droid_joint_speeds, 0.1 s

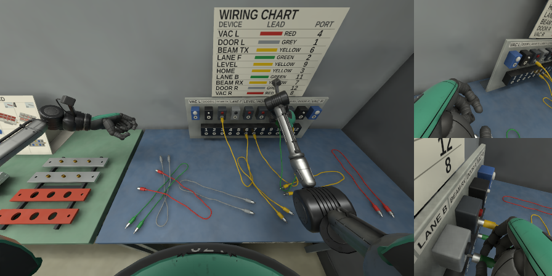R joints 35 12 -9 82 -21 -95 103, 604 -336 168, 46 5 -89, -7 -99 -9, 2, tips 17 33 107, 18 55 110, 7 45 62, -11 43 55, -22 42 50. L joints 25 65 -24 86 117 -61 -2, 481 290 217, -22 -73 -65, -97 24 5, 11, tips 17 -28 106, 17 -66 108, 6 -43 74, -10 -40 66, -22 -39 60. Torso joints 385. Base. Head 0 45. Camera 87 0 595, 70 0 -72, 0 -100 0

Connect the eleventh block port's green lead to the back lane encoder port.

[0.00, 0.00, 0.00, -0.01, 0.00, 0.00, 0.00, 1.00, 0.001, 0.010, -0.010, 0.005, -0.010, -0.010, 0.000, 0.000, 0.000, 0.000, 0.000, 0.000, 0.000, 0.000, 0.000, 0.01, -0.01, 0.00, -0.01, 0.00, 0.00, 0.00, 0.88, 0.000, 0.000, 0.000, 0.000, 0.000, 0.000, 0.000, 0.000, 0.000, 0.000, 0.000, 0.000, 0.000, 0.000, 0.000, 0.000, 0.000, 0.000, 0.00, 0.00, 0.00]
